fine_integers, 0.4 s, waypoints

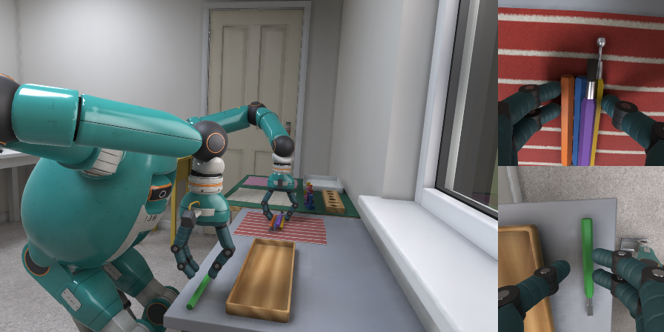R 405 -357 61, -1 0 -100, -100 -2 1, 21, tips 0 -19 146, 12 18 146, -12 18 147. L 496 156 20, -1 0 -100, 100 0 -1, 39, tips 0 29 145, 12 -27 146, -12 -28 146. Base. Camera 581 -887 335, -18 97 -14, 98 19 5
40452,-35680,6073,22401,-21957,-92,2067,0,-1944,14552,1151,1824,14647,-1152,1842,14660,49561,15627,2025,-22173,-22184,75,3911,0,2860,14534,1152,-2736,14602,-1152,-2785,14626,0,0,0

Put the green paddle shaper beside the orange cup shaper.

39606,-38960,4961,22386,-21929,-59,1988,0,-1954,14550,1152,1759,14650,-1151,1795,14652,49557,15604,2000,-22168,-22176,66,3732,0,2763,14534,1152,-2730,14650,-1152,-2772,14618,1,10,-1
